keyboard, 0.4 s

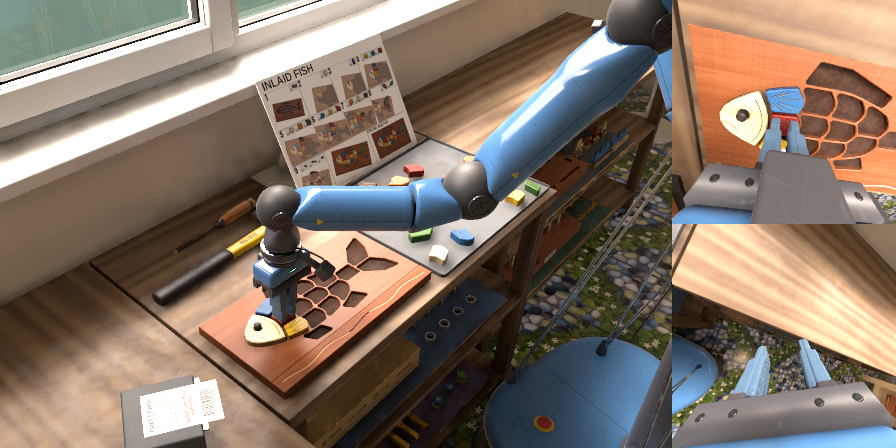R 667 676 1548, -19 87 44, 16 -42 89, 42. L -84 834 875, 0 100 0, 67 0 74, 13. Base. Camera 876, 1 59 81, 100 -1 0

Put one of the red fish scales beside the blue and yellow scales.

L> r12
